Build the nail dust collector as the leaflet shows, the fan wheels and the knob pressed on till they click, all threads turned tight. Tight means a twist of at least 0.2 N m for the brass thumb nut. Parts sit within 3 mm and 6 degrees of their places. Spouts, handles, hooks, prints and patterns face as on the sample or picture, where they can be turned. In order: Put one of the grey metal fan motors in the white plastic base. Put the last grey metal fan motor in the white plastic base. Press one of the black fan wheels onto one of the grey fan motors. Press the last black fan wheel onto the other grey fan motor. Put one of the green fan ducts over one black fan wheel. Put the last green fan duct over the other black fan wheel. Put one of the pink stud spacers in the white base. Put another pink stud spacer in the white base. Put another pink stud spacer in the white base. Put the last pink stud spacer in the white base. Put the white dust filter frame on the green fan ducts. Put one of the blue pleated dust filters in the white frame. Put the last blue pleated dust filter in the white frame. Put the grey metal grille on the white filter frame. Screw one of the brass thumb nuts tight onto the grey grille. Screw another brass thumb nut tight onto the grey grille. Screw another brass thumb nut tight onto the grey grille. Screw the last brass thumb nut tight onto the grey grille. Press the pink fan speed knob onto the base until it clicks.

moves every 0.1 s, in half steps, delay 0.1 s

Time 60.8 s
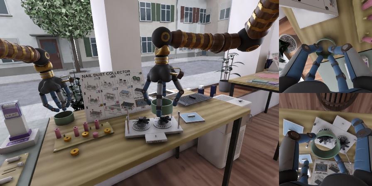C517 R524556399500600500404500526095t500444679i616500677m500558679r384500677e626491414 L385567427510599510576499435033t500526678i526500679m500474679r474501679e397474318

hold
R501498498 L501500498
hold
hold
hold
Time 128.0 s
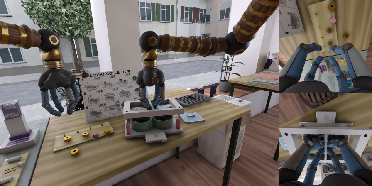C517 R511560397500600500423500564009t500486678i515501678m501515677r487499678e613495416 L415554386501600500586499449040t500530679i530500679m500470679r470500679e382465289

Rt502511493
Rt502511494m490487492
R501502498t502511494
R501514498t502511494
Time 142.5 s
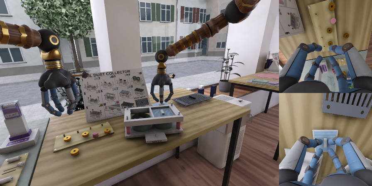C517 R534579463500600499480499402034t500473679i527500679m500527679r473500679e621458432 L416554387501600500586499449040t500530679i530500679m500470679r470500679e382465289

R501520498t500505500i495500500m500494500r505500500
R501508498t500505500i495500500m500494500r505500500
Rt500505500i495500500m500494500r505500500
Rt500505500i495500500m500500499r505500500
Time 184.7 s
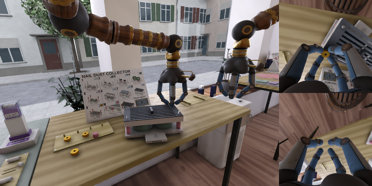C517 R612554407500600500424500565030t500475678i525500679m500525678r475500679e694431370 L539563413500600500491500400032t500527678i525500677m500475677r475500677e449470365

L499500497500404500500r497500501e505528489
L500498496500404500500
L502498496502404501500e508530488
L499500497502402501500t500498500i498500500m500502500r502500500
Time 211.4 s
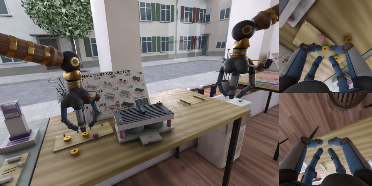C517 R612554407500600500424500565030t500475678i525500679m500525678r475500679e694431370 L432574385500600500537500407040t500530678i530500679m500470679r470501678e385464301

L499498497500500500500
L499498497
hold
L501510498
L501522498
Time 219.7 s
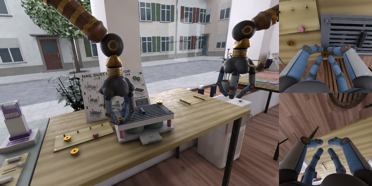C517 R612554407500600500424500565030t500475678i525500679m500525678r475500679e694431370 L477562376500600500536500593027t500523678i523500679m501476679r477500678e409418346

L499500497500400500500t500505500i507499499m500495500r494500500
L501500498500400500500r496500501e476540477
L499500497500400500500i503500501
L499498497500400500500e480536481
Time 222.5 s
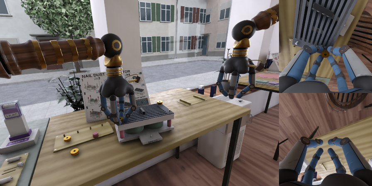C517 R612554407500600500424500565030t500475678i525500679m500525678r475500679e694431370 L477562376501600499600499491026t500523680i523500680m500477680r477500679e400493305

L499500497502534501500t500490495i488500494m500512494r510500494
L499500497500578500500t500488495i486500493m500513493r512500493e479446530
L499500497500584500500i486500493m500514493r512500493
L499498497500560500500t500489495i484500492m500515492r513501493
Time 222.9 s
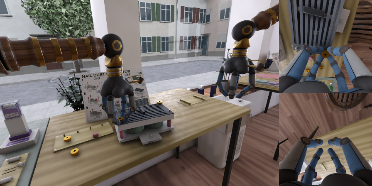C517 R612554407500600500424500565030t500475678i525500679m500525678r475500679e694431370 L477562376500600500593500463024t500521679i522500679m500478679r479499679e398488308

L499498497500542500500t500488493i483500491m500516491r515501491e492472516
L499498497500536500500t500487494m500517491r516501491
L499498497501534498500
L499498497500536500500t500488494
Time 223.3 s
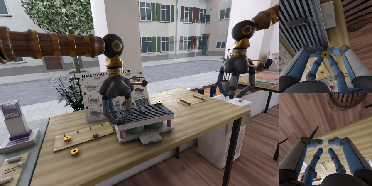C517 R612554407500600500424500565030t500475678i525500679m500525678r475500679e694431370 L477563376499600500573500432023t500521679i522500679m500478679r479499678e396481311

L499498497500542500500e495468520
L499498497500566500500
L499498497500592500500e492442534
L499498497500602500500
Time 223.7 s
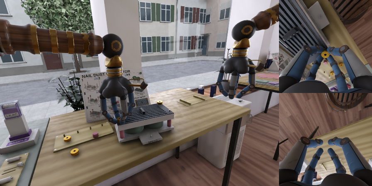C517 R612554407500600500424500565030t500475678i525500679m500525678r475500679e694431370 L477563376500600500543500410023t500521679i522500679m500478679r479499678e394474315

L501498498500604500500e496436536
L499498497500604500500
L499498497500604500500
L501498498500604500500e505442534
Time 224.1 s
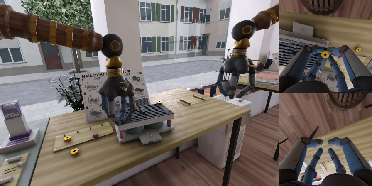C517 R612554407500600500424500565030t500475678i525500679m500525678r475500679e694431370 L476563376499600500467500406023t500521679i522500679m500478679r479499678e393460322

L501498498500602500500
L499498497500600500500
L499498497500600500500e512448530
L499498497500600500500
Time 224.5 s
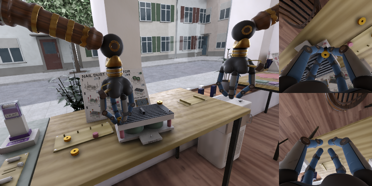C517 R612554407500600500424500565030t500475678i525500679m500525678r475500679e694431370 L476563376500600500410500456023t500521679i522500679m500479679r479499678e394449328

L499498497500600500500
L499498497500600500500e517452529
L499498497500600500500
L499498497500600500500
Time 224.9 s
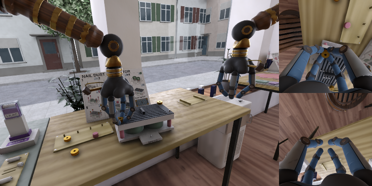C517 R612554407500600500424500565030t500475678i525500679m500525678r475500679e694431370 L476563376500600500405500530023t500521679i521500679m500479679r479499678e398438335

L499498497500598500500e521456526
L499498497500598500500
L499498497500600500500
L499498497500600500500e527460527
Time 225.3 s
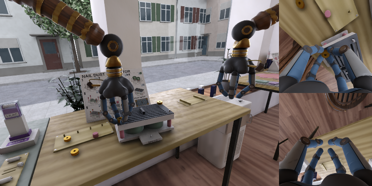C517 R612554407500600500424500565030t500475678i525500679m500525678r475500679e694431370 L476563376500600500451500587023t500521679i521500679m500478679r479499678e402428340

L500498496500600500500t500489494i485499492m500516491r515502492
L499498497498600499500t500495498i493499497m500507497r507501497
L499498497498600499500t500500499i500500499m501500500r499500500
L499500497500562500500t500501500i501500500m503498500e518482513
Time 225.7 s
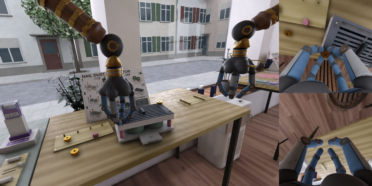C517 R612554407500600500424500565030t500475678i525500679m500525678r475500679e694431370 L477563376500600500524500597023t500521679i522500679m497479679r479499679e407420345

L499500497500482500500t500502500i501500500m503498500r498500500
L497500496500422500500t500502500i502500500m503497500r498500500e482524487
L497500496500402500500t500504500i504500500m501496500r496500500
L499500497500400500500t500508500i507500500m500494500r494500500
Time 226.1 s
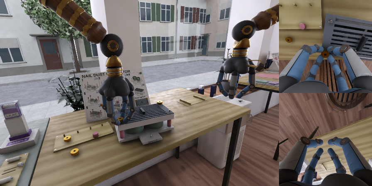C517 R612554407500600500424500565030t500475678i525500679m500525678r475500679e694431370 L477562376500600499524501597027t500523679i524500679m500476679r476499679e407420345

L500500496500400500500t500506500i505500500e474542476
L501500498502400501500r497501500
L501500498502400501500t500502500e480542481
L500500496500400500500
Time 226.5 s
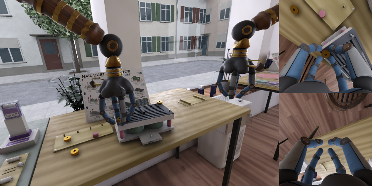C517 R612554407500600500424500565030t500475678i525500679m500525678r475500679e694431370 L476563376500600500450500587040t500530679i529500679m500471679r471499679e402429340

L499500497500400500500r499500500e484544479
L499500497500400500500t500499500
L499498497500402500500e487544478
L500498500502402501500m496502499
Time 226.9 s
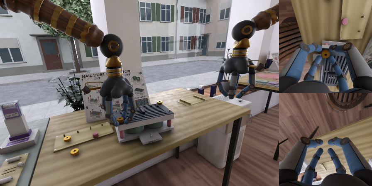C517 R612554407500600500424500565030t500475678i525500679m500525678r475500679e694431370 L477563376500600500404500528042t500531679i530500679m504469680r471500679e397438334

L499498502502400501500m495502499e491546478
L497498505502398501500m490502499
L496498507502398501500m486502500
L501502498500400500500m495500500e494556472
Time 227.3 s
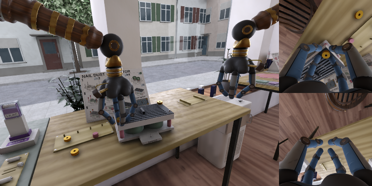C517 R612554407500600500424500565030t500475678i525500679m500525678r475500679e694431370 L476562376500600500411500455040t500530679i530500679m504470679r470500679e395448329

L500500496502398501500m498499500
L500498496502396501500m500499500e496554471
L500498496502396501500
L500500500502396501500e503560470
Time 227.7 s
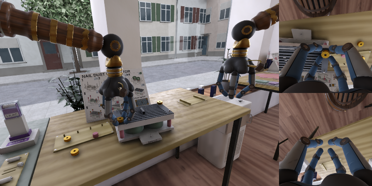C517 R612554407500600500424500565030t500475678i525500679m500525678r475500679e694431370 L477562376500600500468500405040t500530679i530503679m499470678r470500679e393461322

L500502500500396500500
L499500497500396500500e509560469
L499500497502396501500
L500500496502396501500e516564468
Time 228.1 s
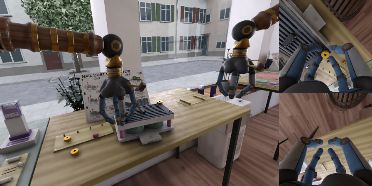C517 R612554407500600500424500565030t500475678i525500679m500525678r475500679e694431370 L476563376500600499545499411040t500530679i530500679m500470679r470500679e394474315

L500500496502396501500t500495500i495500500m500504500r504500500
L499500497500394500500e525566468
L499500497500412500500t500495500i495500500m500504500r505500500
L499500497502454501500t500495500i495500500m500505500r505500500
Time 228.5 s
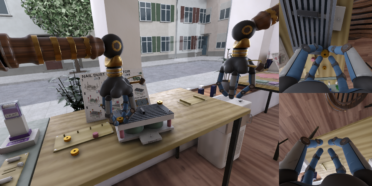C517 R612554407500600500424500565030t500475678i525500679m500525678r475500679e694431370 L477563376500600500592500461036t500527679i527500679m500472679r472500679e399489307

Lt500495500i495500500r505500500
Lt500495500i500499500m500505500r505500500
L499500497t500500499m500505500r505500500
L499500497500522500500t500498499i497499499m500502499r501500499
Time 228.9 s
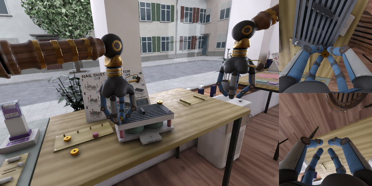C517 R612554407500600500424500565030t500475678i525500679m500525678r475500679e694431370 L477562376500600500600500491026t500522680i524501680m500476679r478500679e400493304

L499500497500566500500t500494497i490500496m500507496r506500496e482452531
L501500498500598500500t500490495i484501493m500512493r511499493
L499500497500606500500t500488494i482502491m501516491r515499492e478428540
L499498497500606500500r515499492
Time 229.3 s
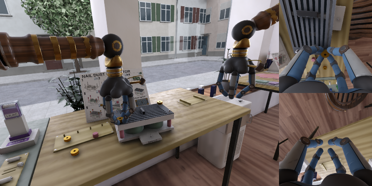C517 R612554407500600500424500565030t500475678i525500679m500525678r475500679e694431370 L477563376500600500587500451023t500520679i522499679m499478679r479500678e397485309

L499498497500604500500i484503492m503516492
L500498496498604499500i484506491m504515492r515498492e492434538
L500498496498606499500i484512491r515497492
L500498496500606500500i484516492r515496492e500434540
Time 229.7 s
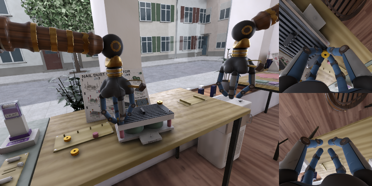C517 R612554407500600500424500565030t500475678i525500679m500525678r475500679e694431370 L476563376500600500526501403022t500520679i521491678m498479678r480501678e394470317

L500498496500604500500
L500498496500604500500
L500498496500604500500i485506492r515499492e507442535
L500498496500602500500
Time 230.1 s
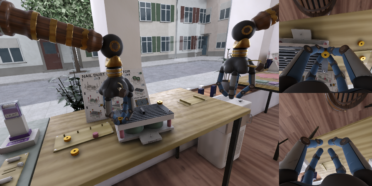C517 R612554407500600500424500565030t500475678i525500679m500525678r475500679e694431370 L476563376500600500449500414023t500521679i520502678m500479678r479498678e393457324

L500498496500600500500t500488494i486503493m501515492
L500498496500600500500e514450531
L500498496500600500500
L500498496500600500500r515501492
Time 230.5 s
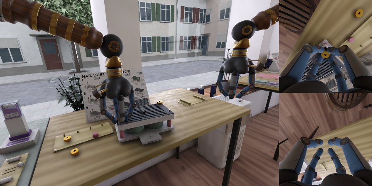C517 R612554407500600500424500565030t500475678i525500679m500525678r475500679e694431370 L476563376500600500404500473022t500520679i521502679m500479678r479499678e395445330

L500498496500600500500e517452529
L500500496500600500500i484507491m502514492r516499491
L499500497500600500500t500487493i484512491m503512493r517497491
L502500501501602498500i491505495e522460527
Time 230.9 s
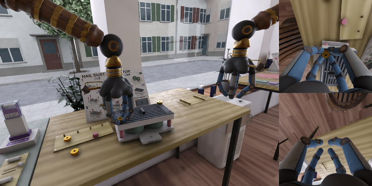C517 R612554407500600500424500565030t500475678i525500679m500525678r475500679e694431370 L476563375500600500411500546024t500523680i518501678m498479678r477501679e399435336

L501500498500484500500t499485492i497500499r522498490
L502500496i490492494m498514492r520502490
L501500494500460500500t500488494i488490493m492513493r518507491
Li487490493m491513493r517509492
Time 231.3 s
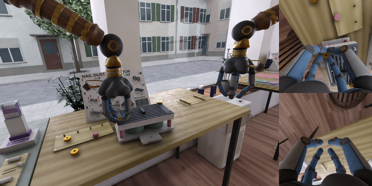C517 R612554407500600500424500565030t500475678i525500679m500525678r475500679e694431370 L476562376499600499419500559020t500520679i516508676m505480677r476495679e400433338

L500500496
L499498497500500500500
Lt501489494m493514493r519508491
L501500498
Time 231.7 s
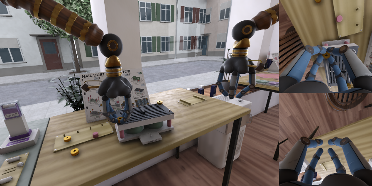C517 R612554407500600500424500565030t500475678i525500679m500525678r475500679e694431370 L476562375499600499417500556021t500520679i515505676m501479678r474498680e399433337

hold
Lt501490495i488496493m496513493r518504492
L501500498500496500500t500495498i495497497m498506497r508502497
L499500497500492500500t500501500i500501500m501500500r500499500
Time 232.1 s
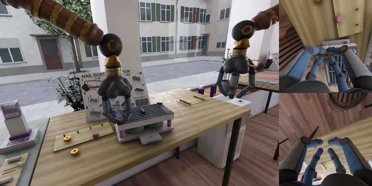C517 R612554407500600500424500565030t500475678i525500679m500525678r475500679e694431370 L476562375499600499417500556022t500520679i515505676m500479678r474499680e399433337

Li501500500m500499500r499500500
Lt500502500i502500500m500498500r499500500
Lt500502500i502499500m500498500r498500500
Lt500504500i504499500m500496500r496500500
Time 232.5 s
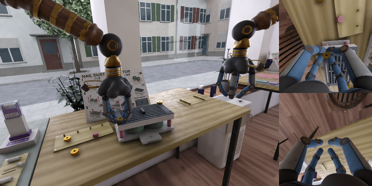C517 R612554407500600500424500565030t500475678i525500679m500525678r475500679e694431370 L476562375500600499416500554026t500523680i517505676m501477678r473498680e399434336

Lt500507499i510497501m499493500r493501499
L500500496i510497502m499495500r493502499
Li508497502r495502499
Lt500501500i504498502r501501500
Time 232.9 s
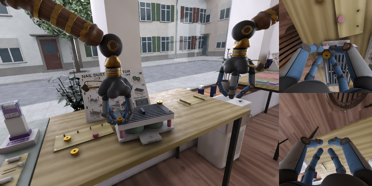C517 R612554407500600500424500565030t500475678i525500679m500525678r475500679e694431370 L476562375499600499416500554039t500530679i526502677m500471678r467500679e399434336

Li502498501r504500500
hold
Li501499500
hold
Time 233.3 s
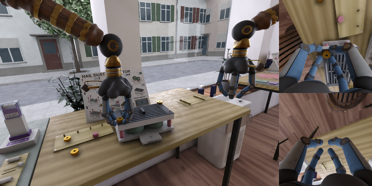C517 R612554407500600500424500565030t500475678i525500679m500525678r475500679e694431370 L476562375499600499416500554039t500530679i529500679m500471678r470500679e399434336

L502500501
L504500504503500499500
L504500502503474499500
L501500498501432498500e490534484
L499500497500406500500
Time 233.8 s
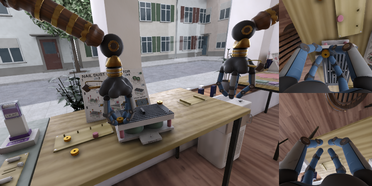C517 R612554407500600500424500565030t500475678i525500679m500525678r475500679e694431370 L476563376500600500414500552039t500530679i529500679m500471678r470500679e399436336

L499500497500400500500e488544479
L499500497500400500500
L501500498500400500500
L499500497500400500500e491552473
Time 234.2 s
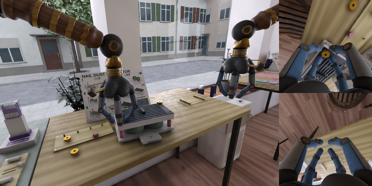C517 R612554407500600500424500565030t500475678i525500679m500525678r475500679e694431370 L476563376500600500403500476039t500530679i529500679m500471678r470500679e395445331

L499500497502400501500
L499500497502400501500e495552473
L500500496500400500500
L499500497500398500500e500554473
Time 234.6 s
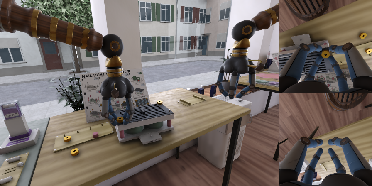C517 R612554407500600500424500565030t500475678i525500679m500525678r475500679e694431370 L477563376500600500447500415039t500530679i529500679m500471678r471500679e393457324

L501500498500396500500
L500498500502394501500
L499500497502394501500e509562469
L498500495500396500500
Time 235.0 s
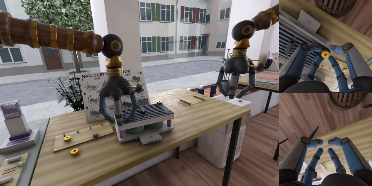C517 R612554407500600500424500565030t500475678i525500679m500525678r475500679e694431370 L477563376500600500523500403039t500530679i530500679m500471678r470500679e394470317

L499500497500396500500e515562470
L499500497502396501500
L501500498502394501500e524566470
L501500498500392500500
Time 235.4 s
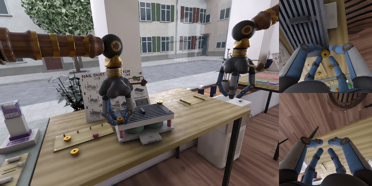C517 R612554407500600500424500565030t500475678i525500679m500525678r475500679e694431370 L476563376500600500586500448039t500530679i529500679m500471678r470500679e397484309

L499500497500392500500e534570468
L500500496499390502500
L499500497501412503500t500495500i496499500m500504500r505500500e537556476
L499500497502456501500
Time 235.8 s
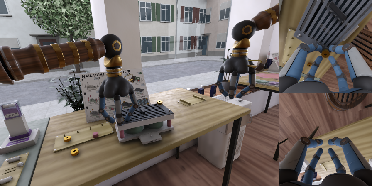C517 R612554407500600500424500565030t500475678i525500679m500525678r475500679e694431370 L477563376501600499596500528039t500530679i530500679m500471678r470500679e404500301

Lt500495500i496500500m500504500r505500500
Lt500495500i496500500m500504500r505500500
Lt500495500i496500500m500504500r505500500
L499500497500500500500t500498500i495500500m500504500r505500500
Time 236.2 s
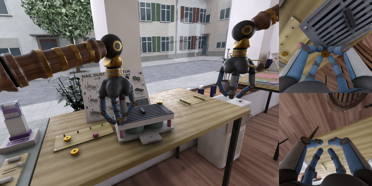C517 R612554407500600500424500565030t500475678i525500679m500525678r475500679e694431370 L477563376501600500588500547029t500524679i525500679m500475679r476500679e406503299

L499500497i499500499m500501499r502500499
Lt500495497i494500496m500506496r507500496
Lt500490495i488500494m500512494r513500493
Lt500488494i484500492m500516492r517500491
